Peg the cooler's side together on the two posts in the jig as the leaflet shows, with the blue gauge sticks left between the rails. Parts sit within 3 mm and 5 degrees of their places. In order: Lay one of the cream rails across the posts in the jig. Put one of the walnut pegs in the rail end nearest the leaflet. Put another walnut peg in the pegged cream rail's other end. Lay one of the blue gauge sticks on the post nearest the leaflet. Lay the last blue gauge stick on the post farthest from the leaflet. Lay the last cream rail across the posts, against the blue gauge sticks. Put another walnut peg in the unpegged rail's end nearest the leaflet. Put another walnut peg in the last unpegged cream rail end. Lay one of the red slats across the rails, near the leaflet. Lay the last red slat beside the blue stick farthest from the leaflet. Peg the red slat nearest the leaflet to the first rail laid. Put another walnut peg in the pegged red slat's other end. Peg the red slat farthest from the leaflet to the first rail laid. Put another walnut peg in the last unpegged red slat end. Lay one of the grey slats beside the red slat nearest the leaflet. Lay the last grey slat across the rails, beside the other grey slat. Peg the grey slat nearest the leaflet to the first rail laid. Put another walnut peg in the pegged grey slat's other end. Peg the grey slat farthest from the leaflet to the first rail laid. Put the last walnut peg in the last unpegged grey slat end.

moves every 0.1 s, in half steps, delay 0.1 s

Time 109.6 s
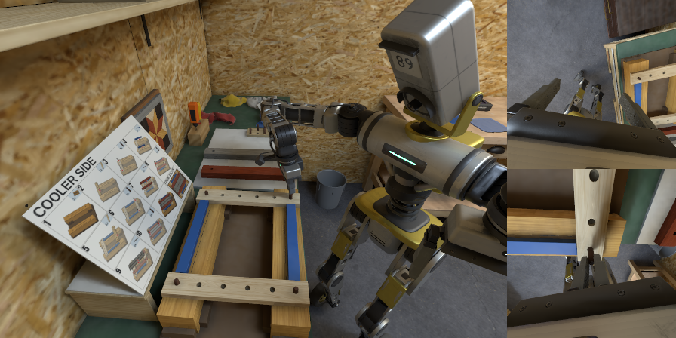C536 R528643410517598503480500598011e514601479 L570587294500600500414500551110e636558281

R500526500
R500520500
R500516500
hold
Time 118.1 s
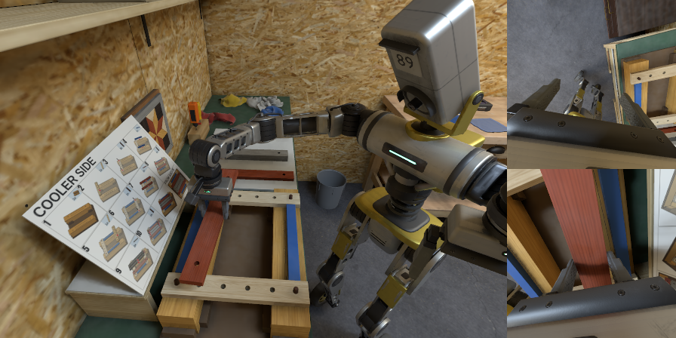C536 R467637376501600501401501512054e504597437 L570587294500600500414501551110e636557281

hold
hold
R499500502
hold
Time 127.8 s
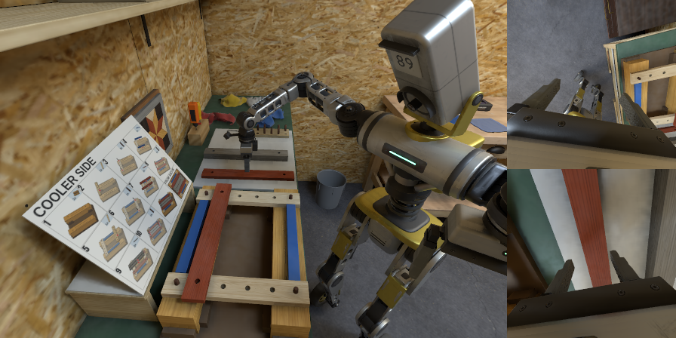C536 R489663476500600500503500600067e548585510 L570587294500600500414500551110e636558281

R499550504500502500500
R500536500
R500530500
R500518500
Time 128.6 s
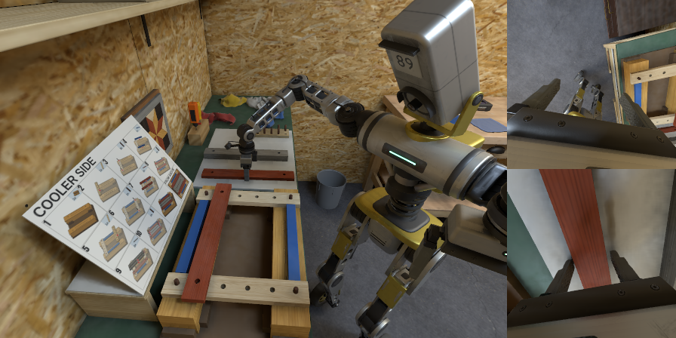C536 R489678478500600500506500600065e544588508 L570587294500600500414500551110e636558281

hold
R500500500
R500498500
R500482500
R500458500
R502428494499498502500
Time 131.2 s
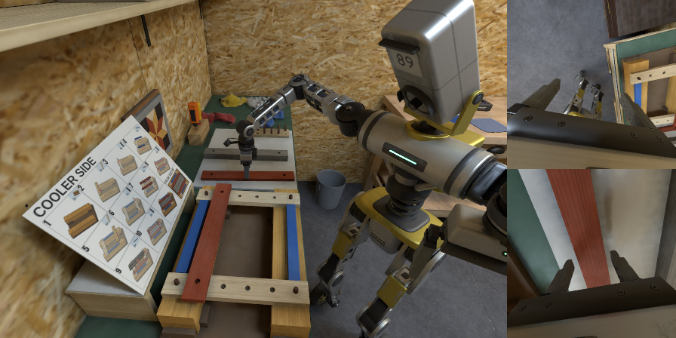C536 R489673476501600500503500600067e545587508 L570587294500600500414500551110e636557281

R500518500
R500506500
hold
hold
R500500500500500500460
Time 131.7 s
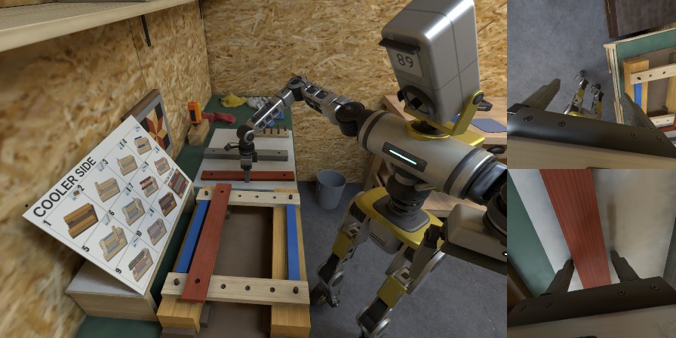C536 R489678476500600500503500600067e543588508 L570587294500600500414500551110e636557281

R500500500500500500460
R500500500500500500460
R500500500500500500490
R500492500500500500490
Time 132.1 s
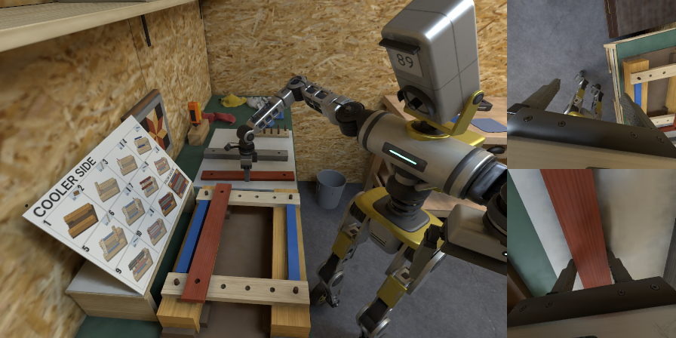C536 R489678476500600500503500600054e543588508 L570587294500600500414500551110e636557281

R500478500502500501490
R501458496
R501440491500498500500
R504424481500492500500
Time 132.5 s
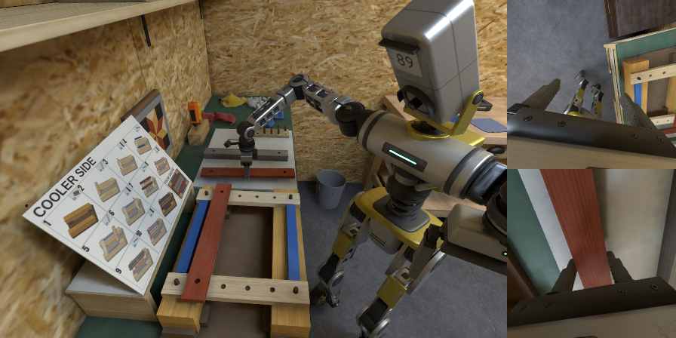C536 R489672475500600501502499600054e545587508 L570587294500600500414500551110e636557281

R508412466500486500500
R512414447500478500500
R516426427498470499500
R519438413498464499500
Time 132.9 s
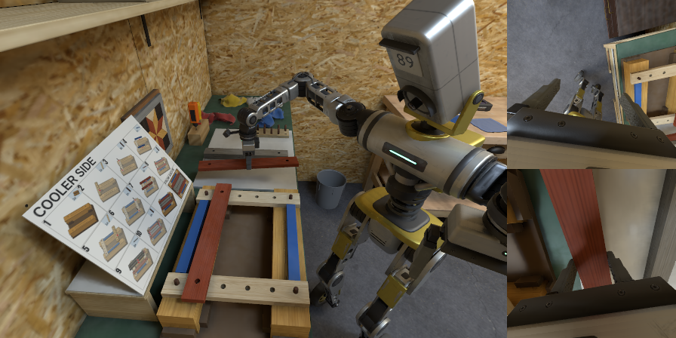C536 R491654466499600500489499599054e547585510 L570587294500600500414500551110e636557281

R519450407500462500500
R519458407500462500500
R520462408500462500500
R520466408500462500500
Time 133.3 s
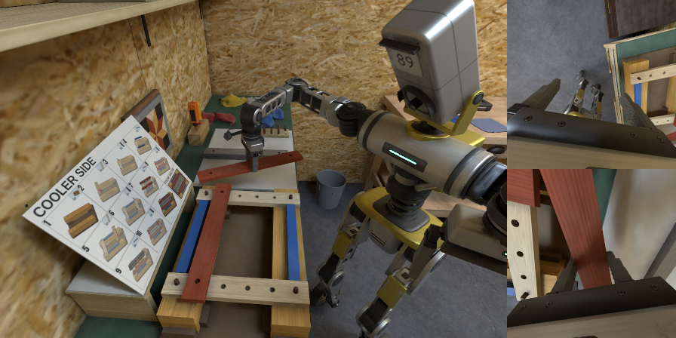C536 R495643446500600500462499592054e539589505 L570587294500600500414501551110e636557281

R519472407500462500500
R519476407498462499500e433518439
R520478408498462499500e438516432
R520482408500462500500e440516426
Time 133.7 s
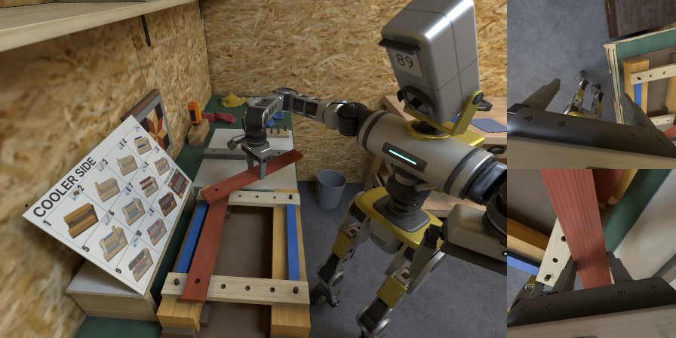C536 R499637426500600500437500578054e525595495 L570587294501600500414501551110e636557281

R521488407500462500500
R519490407500462500500
R520494408500462500500
R520498408498462499500e463492418
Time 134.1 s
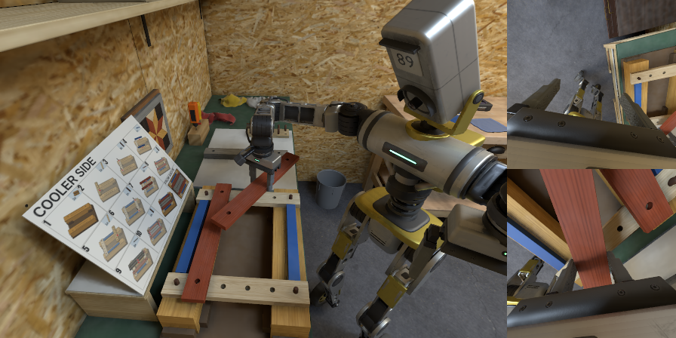C536 R503635409500600501419499559054e513598477 L570587294500600500414501551110e636557281

R520500408498462499500e469486420
R520502408499464502500e475484412
R519508410499464502500e481482414
R516508417500466500500
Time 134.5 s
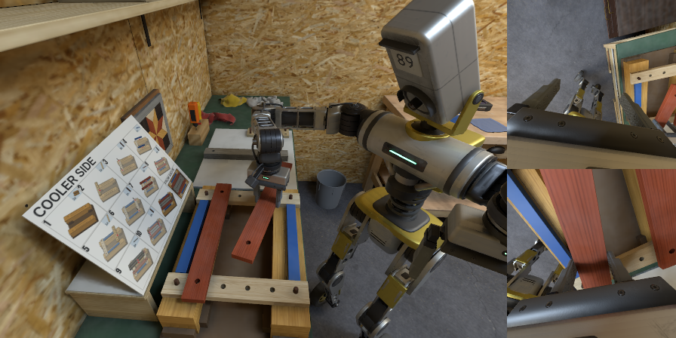C536 R508635386500600501405499531054e506597459 L570587294500600500414500551110e636557281

R515508429498470499500
R513506445498476499500
R510506463499484502500
R505502476499492502500
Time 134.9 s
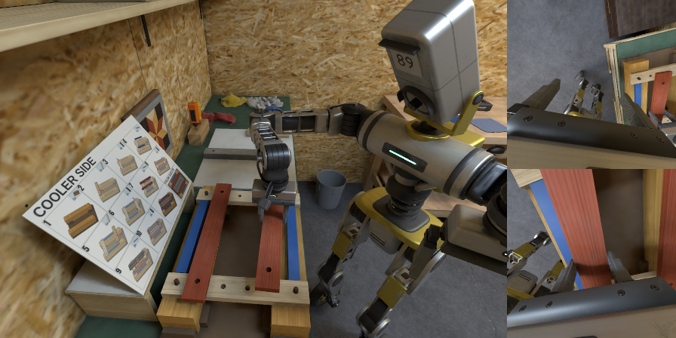C536 R510637372500600501401500510054e504596443 L570587294500600500414500551110e636558281

R503500490500496500500
hold
hold
R499520502
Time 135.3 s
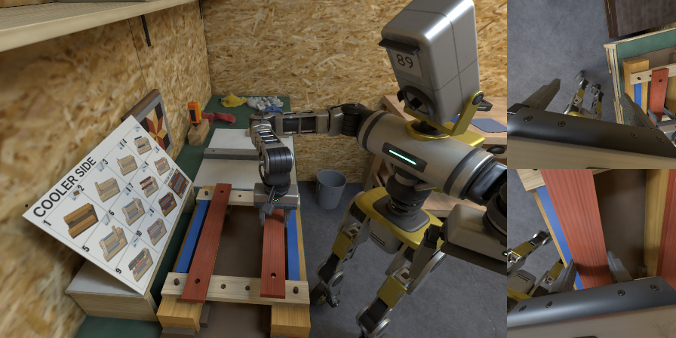C536 R511637370500600501400500508054e504596440 L570587294500600500414500551110e636558281

R499540504
R500546503498500499500
R499538502
R499532502
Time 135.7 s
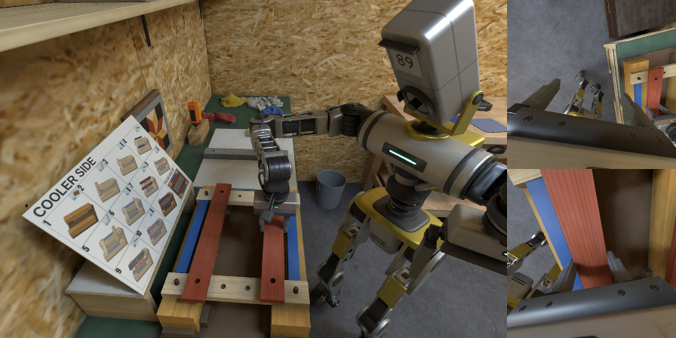C536 R511645370500600500400500508054e504599442 L570587294500600500414500551110e636558281

R500526500
R500514500
R500504500
hold
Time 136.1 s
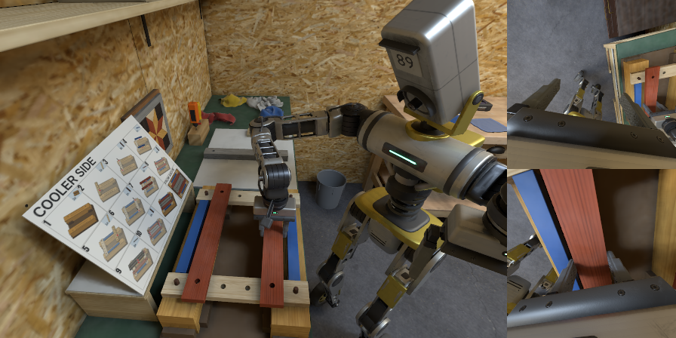C536 R511649371500600500400500508054e504602442 L570587294500600500414500551110e636558281

hold
R500502500500500500513
hold
hold
hold
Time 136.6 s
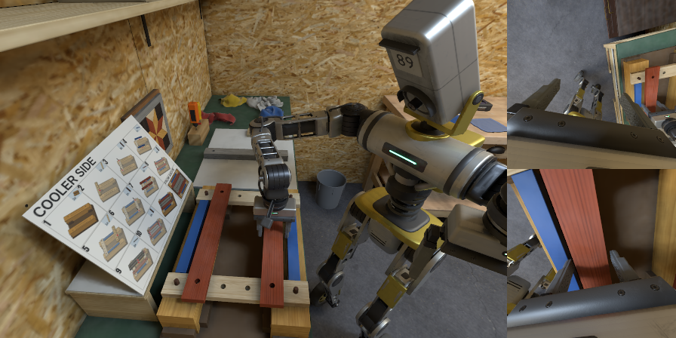C536 R511650370500600500400500508067e504602442 L570587294500600500414500551110e636558281

R502486501
R502464501
R499450519499506502500
R497448552497516500500e499472559
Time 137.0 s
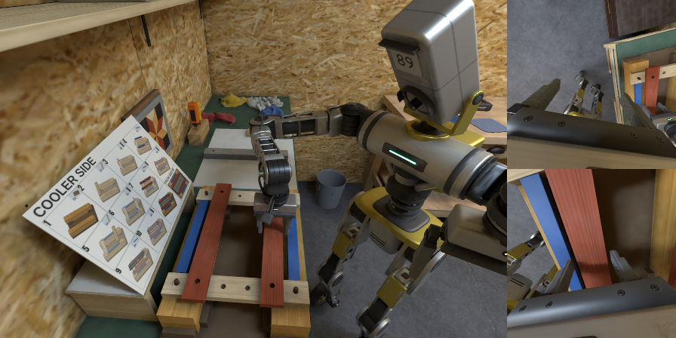C536 R511645371500600500400500508067e504601442 L570587294500600500414500551110e636558281

R496462584494526501500
R494484602493532500500
R496500611494534501500
R496504611494534501500
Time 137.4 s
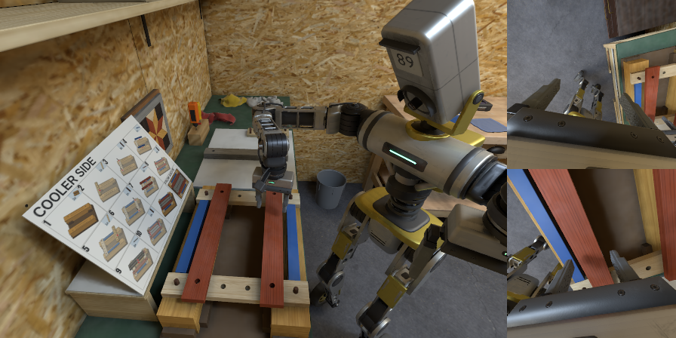C536 R510638390499600496404500528067e506597459 L570587294500600500414500551110e636557281

R496504611494534501500
R495506612496534502500
R493506611495534504500
R493506611495534504500
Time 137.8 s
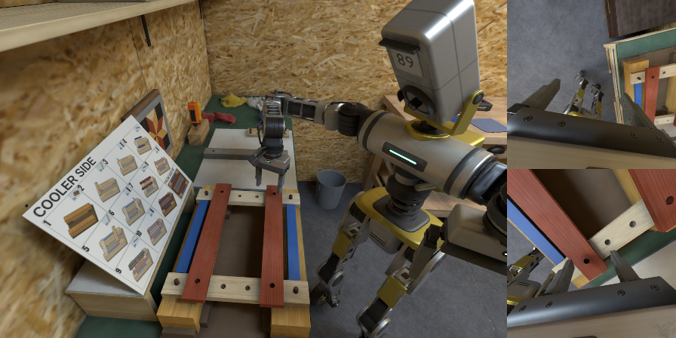C536 R509639414495600492414500552067e518595486 L570587294500600500414500551110e636557281

R495508612495534504500
R495508612495534504500
R493508614496534505500e620470566
R492510613496534505500e618476549
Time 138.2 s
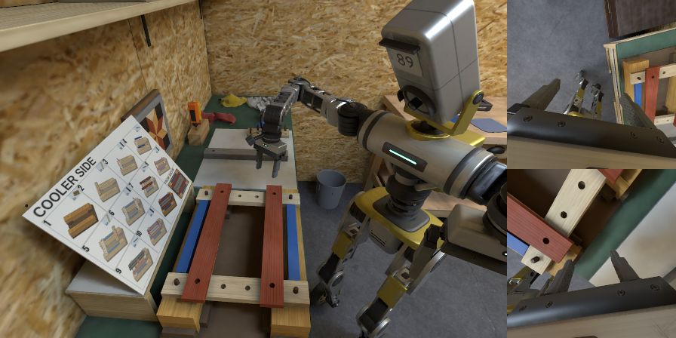C536 R508641438490599490430500572067e542589507 L570587294500600500414500551110e636557281

R493510611496534505500
R493510614496534505500
R493510614498534506500
R493512614498534506500e585490505
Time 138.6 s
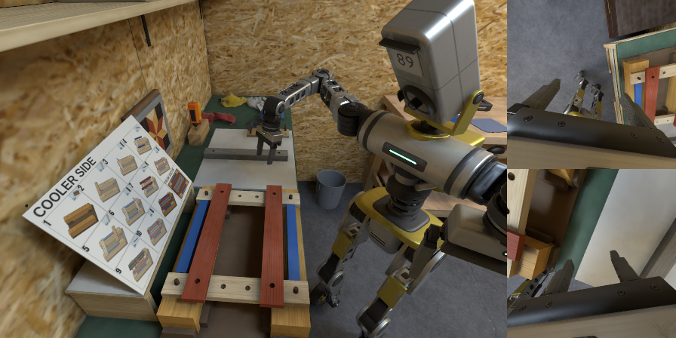C536 R507643463483598490451501587067e567583515 L570587294500600500414500551110e636557281

R493512614498534506500e572500500
R492512613498534506500
R493512614500534507500
R493512614500534507500
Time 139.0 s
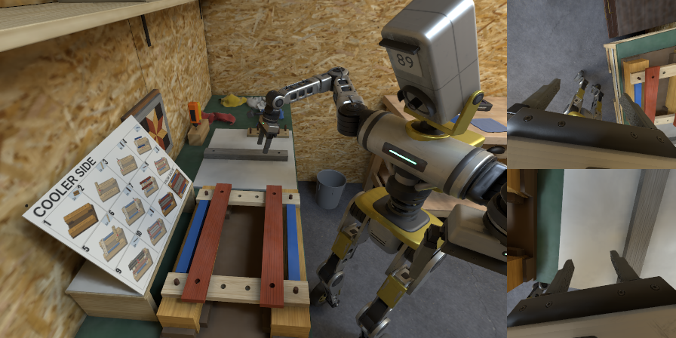C536 R505646487477597493474501597067e584582516 L570587294500600500414500551110e636558281

R493512614501534506500e531510498
R493514614501534506500
R493514614500534507500
R493514614500534507500
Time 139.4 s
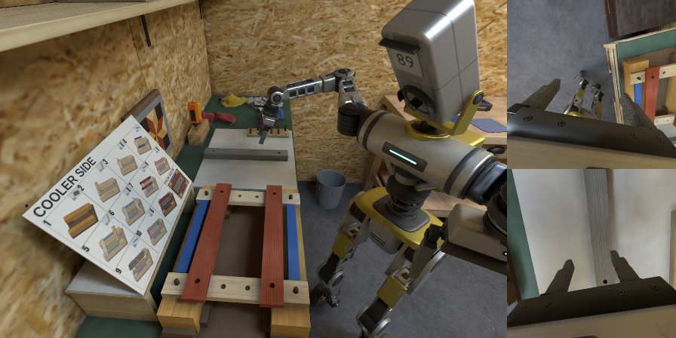C536 R504649512471596500500500600067e590583515 L570587294500600500414500551110e636557281

R496514614502534507500
R493514614502534507500
R493514614502534507500
R493514614502534507500e474522506
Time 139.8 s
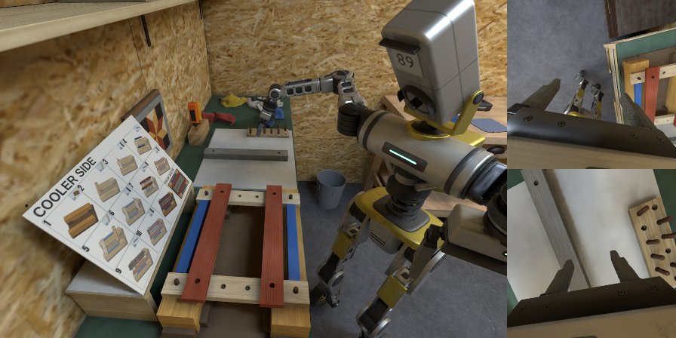C536 R503652537467594508525501597067e590585515 L570587294500600500414500551110e636557281

R495514615502534507500e469524505
R493516614505534506500e459524505
R493516614505534506500
R493514614505534506500
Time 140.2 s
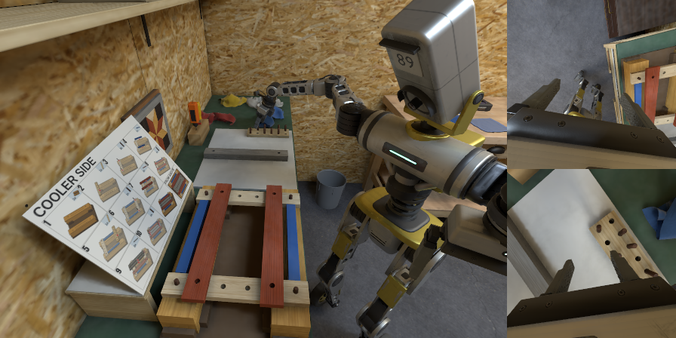C536 R502656562466592518548500587067e583590516 L570587294500600500414500551110e636558281

R496512601504530505500
R494510575503524502500
R496506546503516502500
R496502519
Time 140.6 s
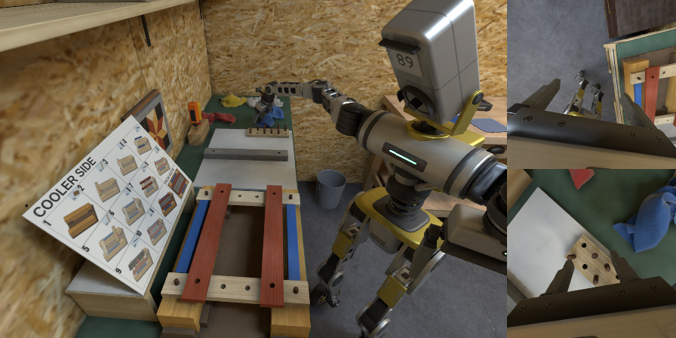C536 R502658582468591527565501576067e570595516 L570587294500600500414500551110e636558281

hold
hold
hold
hold
R498520499501500498460
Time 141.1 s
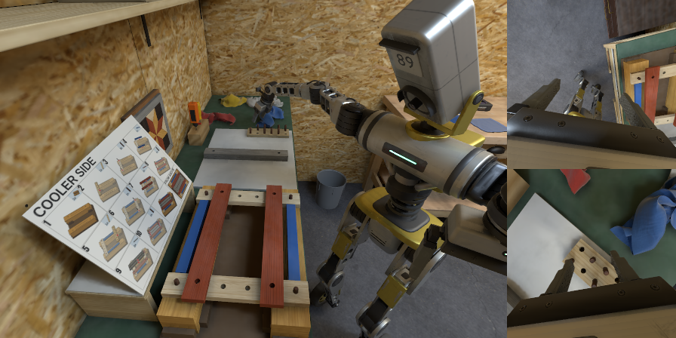C536 R502658583468591528566500575067e568596516 L570587294500600500414500551110e636557281

R497542498501500498460
R494548498500498500462
R496542499
R500524500
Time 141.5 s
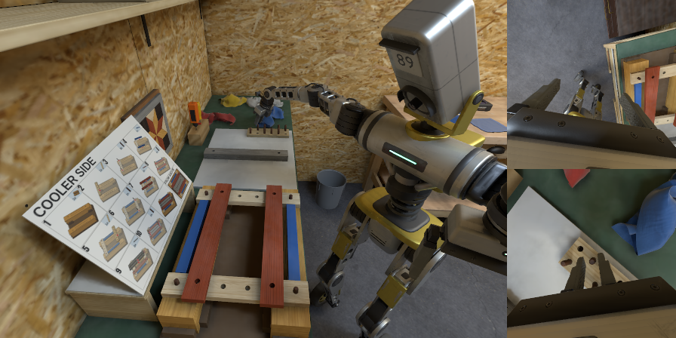C536 R501665583468591528566500575024e566599515 L570587294500600500414500551110e636557281

R501508498
hold
hold
R500500500500502500476
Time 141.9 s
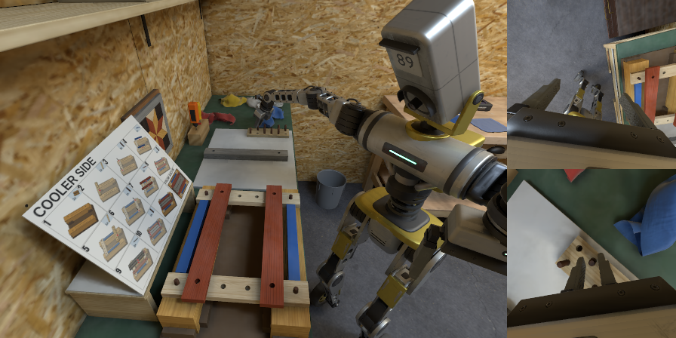C536 R501668582468591528566500575024e565601515 L570587294500600500414500551110e636557281

hold
R500500500500500500500
hold
hold
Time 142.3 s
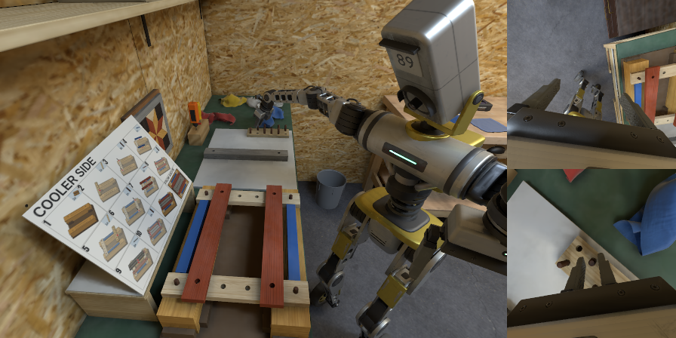C536 R501668582468591528566500575024e565601515 L570587294500600500414500551110e636557281

hold
hold
hold
R500496500
R500478500
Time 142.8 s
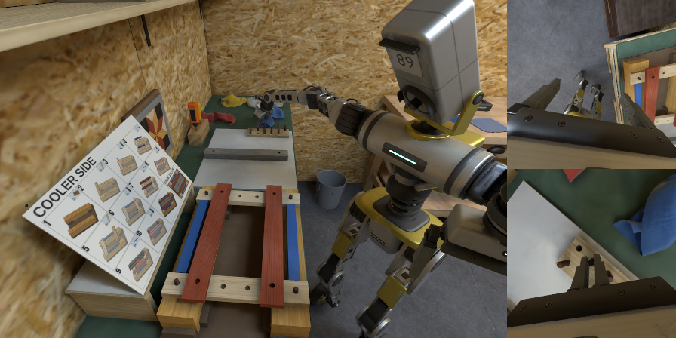C536 R501668582468591528566500575011e565601515 L570587294500600500414500551110e636557281

R501456498
R497432483500498500500
R496418462500494500500
R489432430500490500500
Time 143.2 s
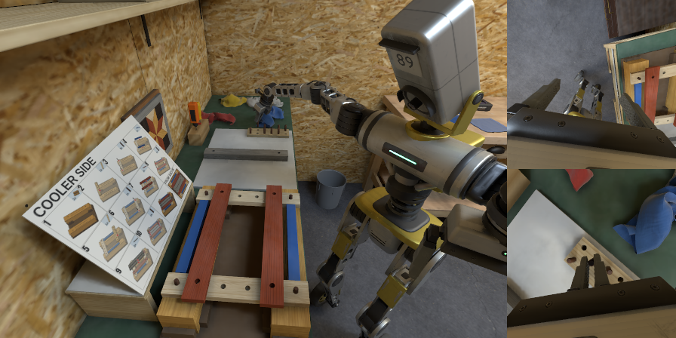C536 R500657580468591528565500576011e569596516 L570587294500600500414501551110e636557281

R484456407500488500500
R482472393499486502500
R483480388497486500500
R483482388498486499500
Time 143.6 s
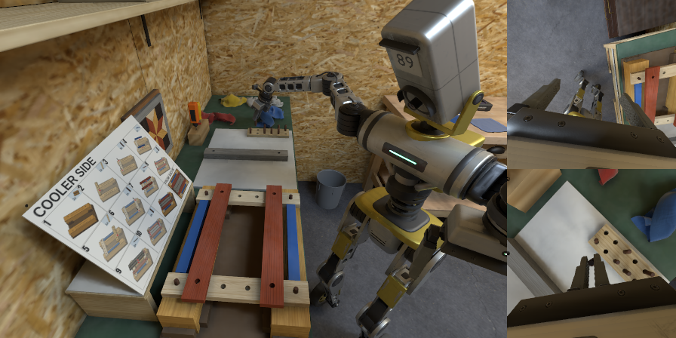C536 R497648560465590525558500581011e580587516 L570587294501600500414501551110e636557281

R480482389498486499500
R481484387499486502500
R483484388499484502500
R484484389498484499500
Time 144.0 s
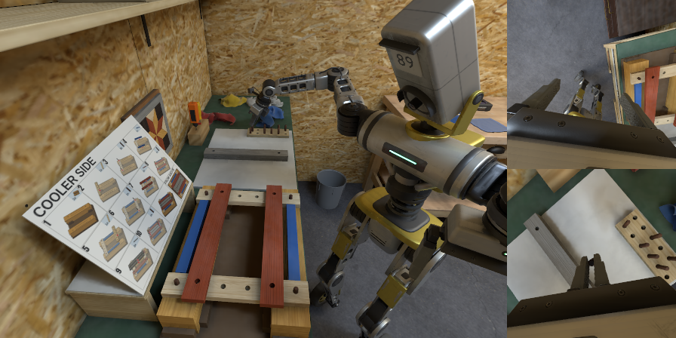C536 R493644536463590521549500587011e584582516 L570587294501600500414501551110e636557281

R482484390498486499500
R480486389498486499500
R482484390500486500500e472504502
R484484389500486500500
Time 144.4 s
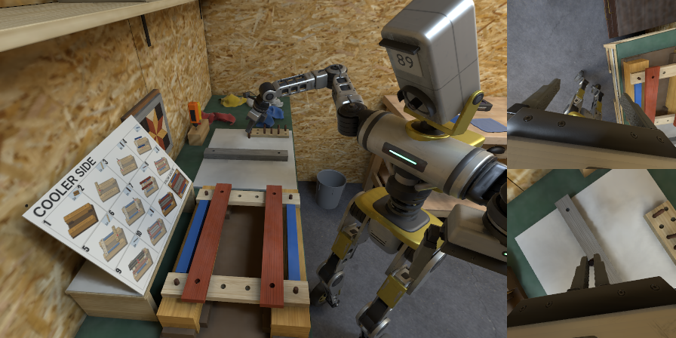C536 R489640512462591517540500592011e581579516 L570587294500600500414501551110e636557281

R483486388500486500500
R482488390498484499500
R482486390498484499500
R483486391500486500500
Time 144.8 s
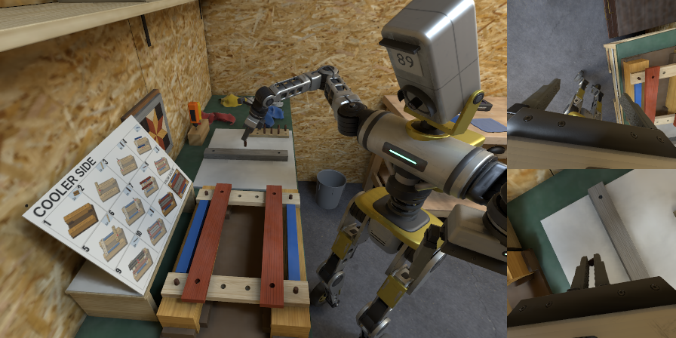C536 R485637488460591513529500596011e572580516 L570587294500600500414500551110e636557281

R484488389500486500500
R483488388500486500500
R482488390499486502500
R483490388499484502500
